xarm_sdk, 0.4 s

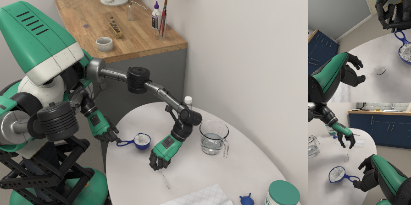R 389 41 849, 44 36 -82, 63 -78 -1, 24, tips 15 19 124, 15 74 125, 7 44 74, -10 40 66, -21 39 60. L 595 -4 825, -3 3 -100, 56 83 1, 24, tips 15 -27 125, 24 -66 125, 7 -67 125, -10 -40 66, -21 -39 60. Camera 848 -709 1687, -30 74 -61, 92 38 1
right.set_servo_cartesian([388.8, 41.4, 849.0, -179.4, -34.8, 38.6])
right.set_gripper_position(215)
right.move_thumb(15.1, 19.5, 124.3)
right.move_index(15.4, 73.9, 125.4)
right.move_middle(6.6, 43.5, 74.4)
right.move_ring(-9.6, 40.0, 65.9)
right.move_little(-20.9, 39.3, 59.8)
left.set_servo_cartesian([594.7, -4.0, 824.9, 179.5, -2.4, 146.2])
left.set_gripper_position(212)
left.move_thumb(15.0, -27.4, 124.7)
left.move_index(24.1, -65.9, 125.2)
left.move_middle(6.7, -66.7, 125.4)
left.move_ring(-10.0, -40.0, 66.2)
left.move_little(-21.3, -38.9, 59.7)

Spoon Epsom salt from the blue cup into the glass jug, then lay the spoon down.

right.set_servo_cartesian([391.5, 22.3, 902.0, -179.5, -34.7, 38.6])
right.set_gripper_position(216)
right.move_thumb(15.2, 19.5, 124.3)
right.move_index(15.4, 73.8, 125.3)
right.move_middle(6.6, 43.5, 74.6)
right.move_ring(-9.6, 40.0, 65.2)
right.move_little(-21.1, 39.3, 59.5)
left.set_servo_cartesian([578.4, 4.8, 884.1, 179.7, -2.6, 146.2])
left.set_gripper_position(215)
left.move_thumb(15.0, -26.7, 124.7)
left.move_index(24.2, -66.4, 125.2)
left.move_middle(6.7, -67.0, 125.3)
left.move_ring(-10.0, -39.9, 66.2)
left.move_little(-21.0, -39.4, 59.1)
